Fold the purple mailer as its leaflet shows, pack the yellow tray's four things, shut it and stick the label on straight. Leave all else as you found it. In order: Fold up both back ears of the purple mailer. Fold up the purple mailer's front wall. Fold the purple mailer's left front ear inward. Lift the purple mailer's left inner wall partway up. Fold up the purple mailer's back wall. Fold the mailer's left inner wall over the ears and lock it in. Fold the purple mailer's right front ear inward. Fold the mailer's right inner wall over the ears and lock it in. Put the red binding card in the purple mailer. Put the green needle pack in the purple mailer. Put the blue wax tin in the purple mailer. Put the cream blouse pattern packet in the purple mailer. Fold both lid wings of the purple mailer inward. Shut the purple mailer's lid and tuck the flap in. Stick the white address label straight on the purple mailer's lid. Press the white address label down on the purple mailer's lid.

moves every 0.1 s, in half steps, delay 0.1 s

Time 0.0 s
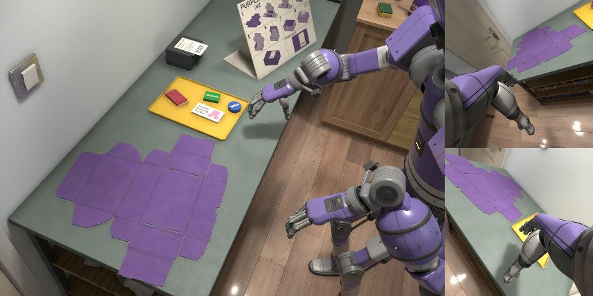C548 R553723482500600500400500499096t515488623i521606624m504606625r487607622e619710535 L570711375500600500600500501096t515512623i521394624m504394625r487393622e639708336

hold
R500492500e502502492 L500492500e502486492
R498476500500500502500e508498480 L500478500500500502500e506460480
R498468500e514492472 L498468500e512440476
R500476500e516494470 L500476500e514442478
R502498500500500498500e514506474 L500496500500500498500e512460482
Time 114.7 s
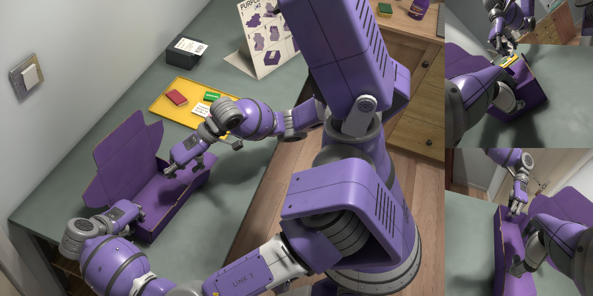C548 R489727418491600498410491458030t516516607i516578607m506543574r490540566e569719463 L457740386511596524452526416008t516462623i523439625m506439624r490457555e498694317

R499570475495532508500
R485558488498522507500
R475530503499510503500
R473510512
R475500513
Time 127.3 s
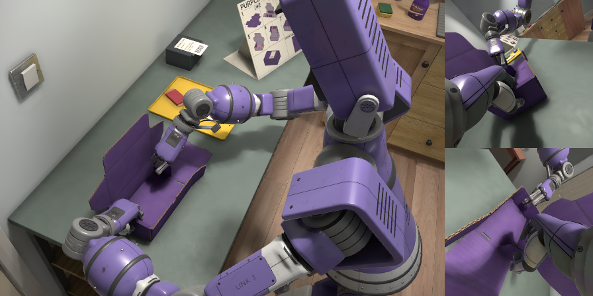C548 R472737437469594515458500409020t516523606i517570608m506544574r490540566e561706478 L456740386507597523459524412003t516458621i523440625m505439625r490458553e499693315

hold
hold
R505468492498506501500
R515438482494514500500
R518448474492522501500
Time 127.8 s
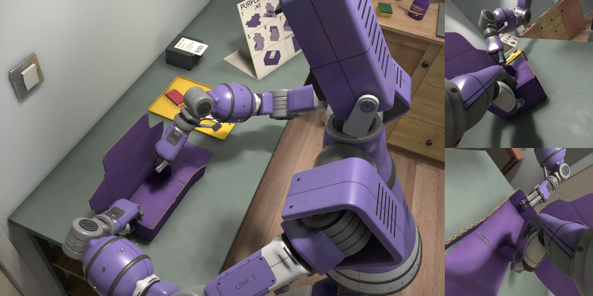C548 R472732436469594514455499411019t516524606i517570608m506544574r490540566e561706479 L456740386507597523459524412003t516458621i523440625m505439625r490458553e499693315

R520480467488530502500
R520498461486534503500
R518502462486534503500
R518504462488534502500 L506538500
R518504462489532504500
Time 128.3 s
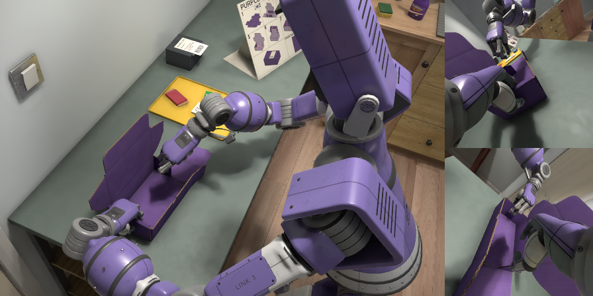C548 R479727425470595513430487430019t516524606i517570608m506544574r490540566e567713472 L456740386507597523459524412003t516458621i523440625m505439625r490458553e499693315

R518504462487532505500
R518504462486534503500
R517506460488534502500
R515506460488534502500
R515504460488534502500
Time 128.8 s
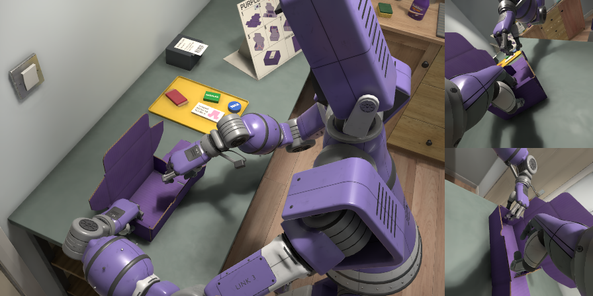C548 R484728415471595511414478454019t516524606i517570608m506544574r490540566e572721461 L456740386507597523459524412003t516458621i523440625m505439625r490458553e499693315

R515502460489534504500e522522439
R515504460489534504500e515514454
R513504461488532502500e509510461
R513504461488532502500e504508460
R513504459486534503500e502506459
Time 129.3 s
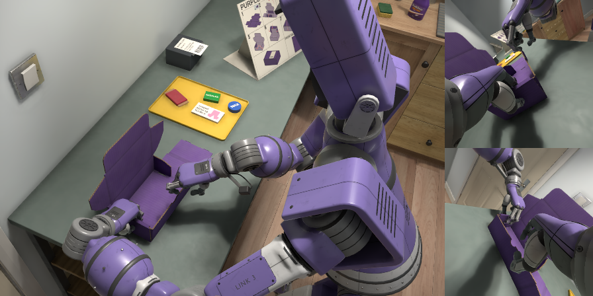C548 R489728404471595508405472486019t516524606i517570608m506544574r490540566e577726446 L456740386507597523459524412003t516458621i523440625m505439625r490458553e499693315

R509508456487534505500e499504456
R505514449489534504500e502504442
R494528438490528502500e502502431
R479544431492520501500e484498446
R465560440496512501500e457492486
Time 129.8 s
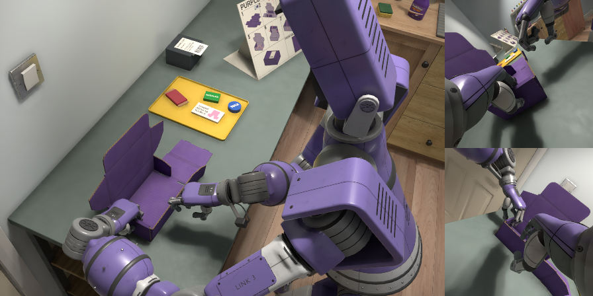C548 R491732390470595507406469517019t516524606i517570608m506544574r490540566e578727431 L456740386507597523459524412003t516458621i523440625m505439625r490458553e499693315

R458566456498504501500e440488516
R469544479e458490518
R488518496
hold
hold
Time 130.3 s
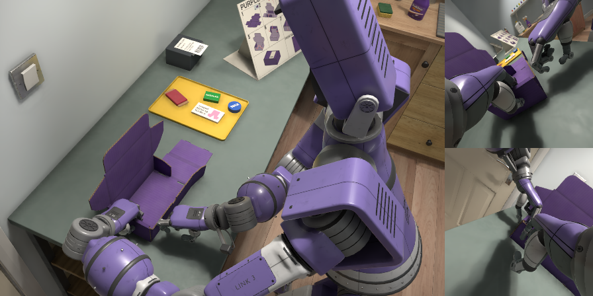C548 R485743382469595507407469520019t516524606i517570608m506544574r490540566e568725431 L456740386507597523459524412003t516458621i523440625m505439625r490458553e499694315

hold
R492502503
R488502507
R486502507
R486502507
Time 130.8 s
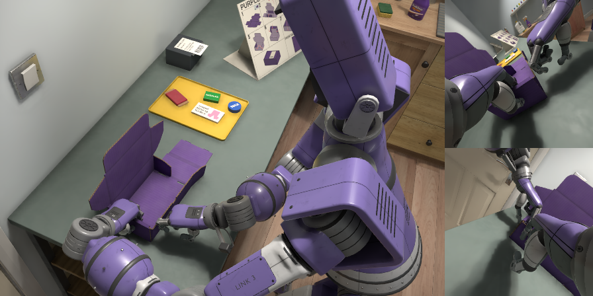C548 R483743383470595506407469520019t516524606i517570608m506544574r490540566e567725431 L456740386507597523459524412003t516458621i523440625m505439625r490458553e499694315

R486502507
R486502507
R486502507
R486502507
R486504507
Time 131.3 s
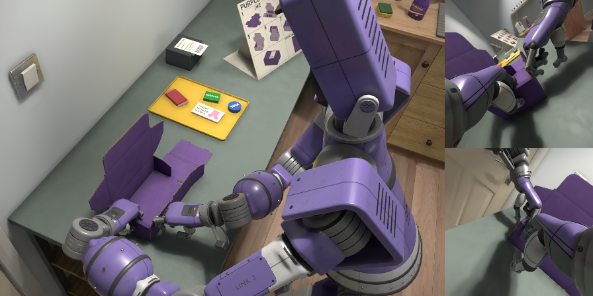C548 R481742384469595507407468520018t516524606i517569607m506544574r490540566e566725432 L456740386507597523459524412003t516458621i523440625m505439625r490458553e499694315

R484504508
Ri499504501
Ri499505502
R489506506i499506502
Ri499507502
Ri499508502 L508536497
L503522501495508493500
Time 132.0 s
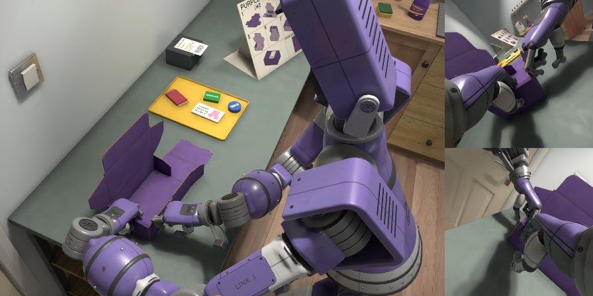C548 R480742384468594507408467520016t516524606i517566607m506544574r490540566e566725432 L456740386507597523459524412003t516458621i523440625m505439625r490458553e499693316

Ri499509502 L497508503501512491500
L496502501510510488500
Ri499507501 L501502497517506487500
L507506495517504487500
L508514497516502490500
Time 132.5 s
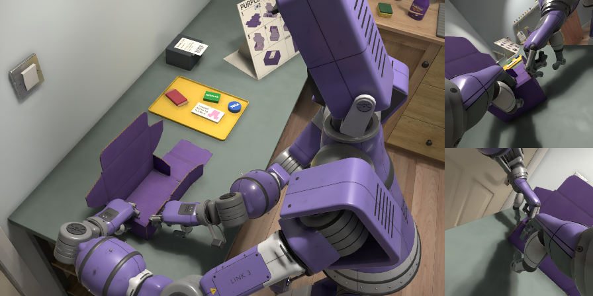C548 R479742385468595507408468520019t516524606i517571608m506544574r490540566e565725432 L454740387516593533457536417003t515458621i523440625m505440625r490457555e497694321

L506522500510502492500
L506528500504502494500
Ri499504500 L509528501
L510530503494502496500
Ri500503500 L510532505489502498500
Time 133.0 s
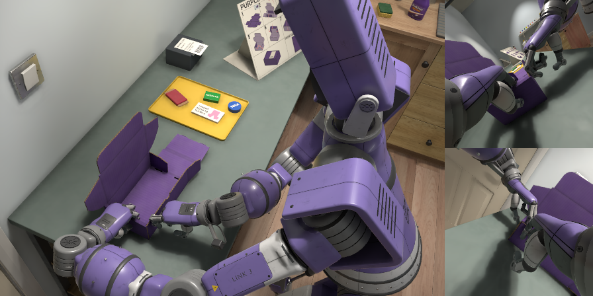C548 R479743385469595507407468520019t516524606i517572608m506544574r490540566e565724432 L454740387518589541458545421003t515458621i523440625m505440625r490457556e497695323

Ri500502500 L511532507482502502500
Ri500502501 L510534505476502505500
Ri500501501 L510536503474502505500
L510536503474502505500
L511536502474502503500
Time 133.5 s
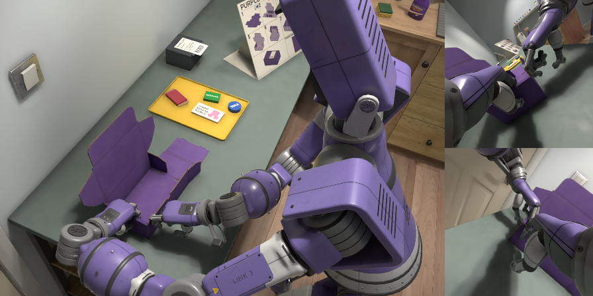C548 R479743385469595507407468520020t516524606i517572608m506544574r490540566e565724432 L455740388511595529455531416003t516458621i523439626m505439625r490458555e497694320

Ri500501500 L511538502479502501500
Ri500499500 L511538500486502497500
hold
hold
hold
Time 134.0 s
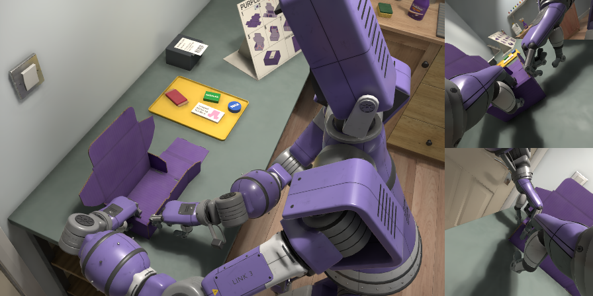C548 R479743385469595507407468520019t516524606i517571608m506544574r490540566e565724432 L455740388507597522455523414003t516458621i523440626m505440625r490458553e497693319

R520474501
R541446506t500502500i500498499
R533432526504490499500i501496499e499500526
R510436550508480497500t501506498i501493497m500500497r500501498e483492553
R490458559511472496500t501500500i500499500m500499500r500500501e480488567 L508538499
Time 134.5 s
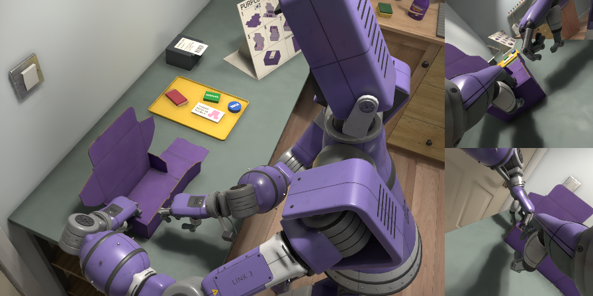C548 R485731389469595507406468515016t517525606i517568607m506544574r490540566e565724438 L455740388507597523455523414003t516458621i523440626m505440625r490458553e497693319

R482482556513468495500t501504499i501497499m500500499r500500499e485484574
R479496554513466495500t500498501i500502501m500500502r500500501e486480578
R477498553513466495500
R476500556513464495500r500500501
R477500553513466495500i499501501
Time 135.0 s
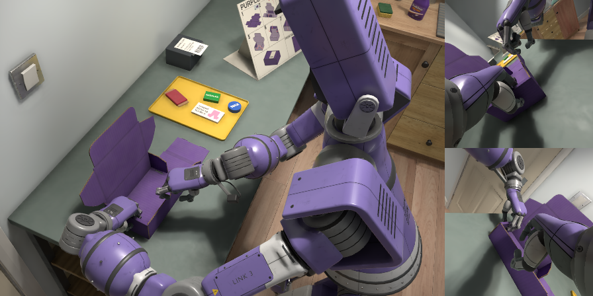C548 R482727402470595509405472486014t517527606i518567607m506543574r490541566e562720454 L455740388507597522454523414003t516458621i523440626m505440625r490458553e497693319

R477500553513466495500
R477500553513464495500
R479502553513464495500
R477502553511464496500
R478502555511464496500
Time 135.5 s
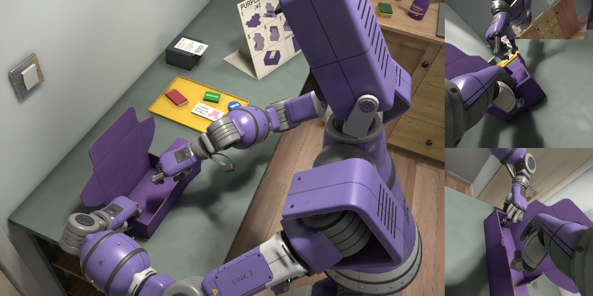C548 R476727416470595512414479453015t517526606i517568608m506544574r490540566e560710473 L455740388507597522454523414003t516458621i523440626m505439625r490458553e497693319

R478500555513464495500
R478500551513466495500
R478500551513466495500
R477500553513464495500
R477504553513466495500
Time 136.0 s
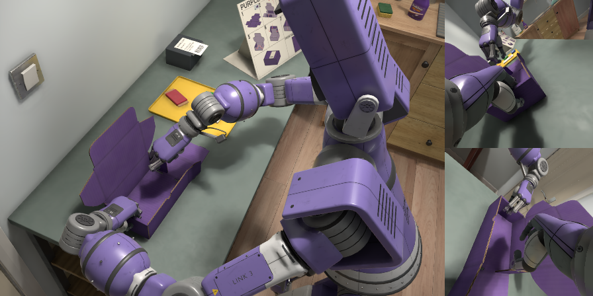C548 R471726432470594514436491424015t517526606i517568608m506544574r490540566e557695488 L455740388507597522454523414003t516458621i523440626m505439625r490458553e497693319

R479518548511468496500
R484532542509472497500
R488526526508482497500
R495510508
R496502501
